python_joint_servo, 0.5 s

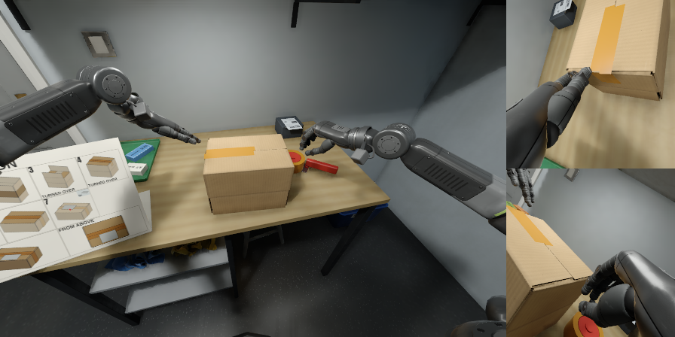R joints 42 76 -33 110 88 -32 -4, 526 -309 213, 43 29 -86, 75 41 52, 7, tips 15 36 125, 21 58 125, 4 58 126, -12 59 122, -28 61 110. L joints 101 27 -86 69 98 -72 -12, 588 98 218, -8 15 -98, -57 80 17, 28, tips 56 -104 74, 27 -144 97, 5 -150 106, -18 -145 97, -40 -123 85. Torso joints 279. Base. Head -15 38. Camera 102 -24 557, 72 -20 -66, -25 -97 1
right.servo_j([0.729, 1.324, -0.573, 1.912, 1.542, -0.560, -0.075])
right.gripper.move(0.007)
right.move_thumb(0.015, 0.036, 0.125)
right.move_index(0.021, 0.058, 0.125)
right.move_middle(0.004, 0.058, 0.126)
right.move_ring(-0.012, 0.059, 0.122)
right.move_little(-0.028, 0.061, 0.110)
left.servo_j([1.758, 0.466, -1.507, 1.211, 1.714, -1.262, -0.209])
left.gripper.move(0.028)
left.move_thumb(0.056, -0.104, 0.074)
left.move_index(0.027, -0.144, 0.097)
left.move_middle(0.005, -0.150, 0.106)
left.move_ring(-0.018, -0.145, 0.097)
left.move_little(-0.040, -0.123, 0.085)
torso.move(0.279)
base.move(0.000, 0.000, 0.000)
head.move(-0.255, 0.671)

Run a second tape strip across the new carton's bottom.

right.servo_j([0.741, 1.228, -0.609, 1.808, 1.150, -0.647, 0.446])
right.gripper.move(0.018)
right.move_thumb(0.015, 0.029, 0.125)
right.move_index(0.021, 0.064, 0.125)
right.move_middle(0.004, 0.064, 0.126)
right.move_ring(-0.012, 0.065, 0.122)
right.move_little(-0.028, 0.067, 0.110)
left.servo_j([1.686, 0.595, -1.570, 1.643, 1.307, -0.873, 0.407])
left.move_index(0.027, -0.144, 0.096)
left.move_middle(0.005, -0.153, 0.102)
left.move_little(-0.039, -0.123, 0.085)
torso.move(0.280)
head.move(-0.255, 0.672)
